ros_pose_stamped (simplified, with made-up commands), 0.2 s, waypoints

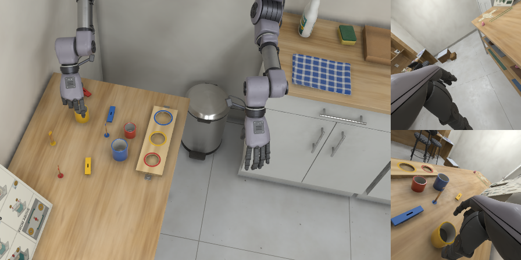R 296 -513 81, 0 0 -100, 100 7 0, 50, tips 15 2 124, 24 90 126, 5 43 74, -11 40 66, -27 38 59. L 621 29 202, 0 0 -100, -100 0 0, 96, tips 15 12 123, 26 -105 124, 5 -106 125, -16 -106 122, -40 -102 103. Base. Camera 1383 -379 1452, -56 16 -81, 15 98 10
right_pose: {position: {x: 0.2963, y: -0.5134, z: 0.0808}, orientation: {x: 0.683, y: 0.730, z: 0.000, w: 0.002}}
right_gripper: {position: 0.0498}
right_thumb: {thumb_x: 0.0151, thumb_y: 0.0020, thumb_z: 0.1245}
right_index: {index_x: 0.0244, index_y: 0.0903, index_z: 0.1258}
right_middle: {middle_x: 0.0050, middle_y: 0.0435, middle_z: 0.0745}
right_ring: {ring_x: -0.0113, ring_y: 0.0400, ring_z: 0.0662}
right_little: {little_x: -0.0270, little_y: 0.0375, little_z: 0.0595}
left_pose: {position: {x: 0.6214, y: 0.0289, z: 0.2019}, orientation: {x: -0.708, y: 0.706, z: 0.000, w: 0.000}}
left_gripper: {position: 0.0960}
left_thumb: {thumb_x: 0.0150, thumb_y: 0.0120, thumb_z: 0.1231}
left_index: {index_x: 0.0259, index_y: -0.1054, index_z: 0.1244}
left_middle: {middle_x: 0.0050, middle_y: -0.1062, middle_z: 0.1253}
left_ring: {ring_x: -0.0161, ring_y: -0.1063, ring_z: 0.1217}
left_little: {little_x: -0.0397, little_y: -0.1020, little_z: 0.1032}
base: {forward: 0.0000, left: 0.0000, turn_left: 0.000}

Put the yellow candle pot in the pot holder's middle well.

right_pose: {position: {x: 0.2955, y: -0.5153, z: 0.0628}, orientation: {x: 0.683, y: 0.730, z: 0.000, w: 0.003}}
right_gripper: {position: 0.0458}
right_thumb: {thumb_x: 0.0151, thumb_y: 0.0060, thumb_z: 0.1245}
right_index: {index_x: 0.0245, index_y: 0.0863, index_z: 0.1258}
right_middle: {middle_x: 0.0050, middle_y: 0.0435, middle_z: 0.0749}
right_ring: {ring_x: -0.0113, ring_y: 0.0402, ring_z: 0.0667}
right_little: {little_x: -0.0270, little_y: 0.0375, little_z: 0.0596}
left_pose: {position: {x: 0.6214, y: 0.0290, z: 0.2020}, orientation: {x: -0.708, y: 0.706, z: 0.000, w: 0.000}}
base: {forward: -0.0002, left: -0.0001, turn_left: 0.000}
